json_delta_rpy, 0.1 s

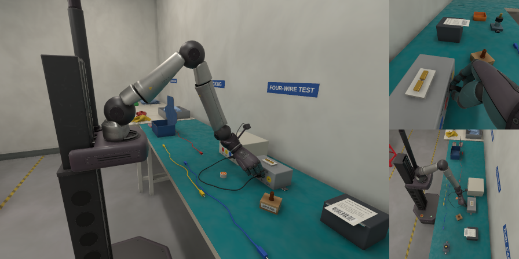R 594 -213 46, 58 -6 -81, -11 -99 0, 0, tips 7 41 121, 15 64 127, 7 45 62, -10 43 56, -22 42 51. Base. Camera 46 -779 444, 38 89 -27, 92 -39 1

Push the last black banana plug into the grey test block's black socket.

{"arm": {"position": {"x": -1.5, "y": 0.4, "z": 1.7}, "grip": 0.06, "thumb": {"thumb_x": 1.8, "thumb_y": -5.1, "thumb_z": 0.9}, "index": {"index_x": -0.2, "index_y": 1.5, "index_z": -0.6}, "middle": {"middle_x": 0.1, "middle_y": 0.0, "middle_z": 1.2}, "ring": {"ring_x": 0.3, "ring_y": -0.8, "ring_z": 2.1}, "little": {"little_x": -0.7, "little_y": -0.3, "little_z": 1.1}}}
